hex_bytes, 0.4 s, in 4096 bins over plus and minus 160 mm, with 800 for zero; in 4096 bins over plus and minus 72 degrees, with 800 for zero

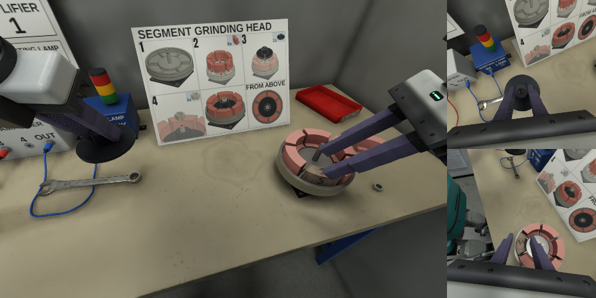R 197 253 218, -54 83 15, 27 0 96, 46. L -221 217 251, 3 89 45, 100 -1 -5, 34. Base. Head -3 46. Camera 1227, 0 72 70, 100 0 0

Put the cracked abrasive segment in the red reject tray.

7F2803818800800800A3C7FF7FD8028078027F8FFF800800800800800
